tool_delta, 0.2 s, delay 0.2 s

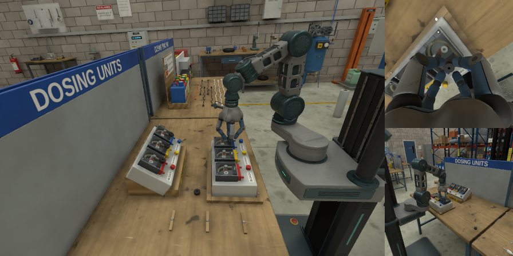R 158 479 813, 0 100 0, 100 0 -3, 30, tips 0 -24 157, 24 0 158, 0 25 157, -24 0 157. Base. Camera 612, -2 46 89, 100 5 0

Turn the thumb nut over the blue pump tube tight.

R500501504500501513490t500505500i495500500m500496500r503500500 B500500500
